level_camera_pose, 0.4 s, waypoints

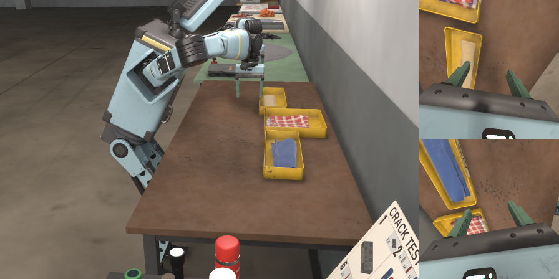R 154 482 1709, 0 100 0, -99 0 13, 80. L 206 477 2149, 0 100 0, -99 0 12, 81. Base. Camera 701, -1 37 93, 100 1 0
R539620677500600500401500513080 L552619787500600500401500512081 B500500500

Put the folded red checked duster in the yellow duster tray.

done
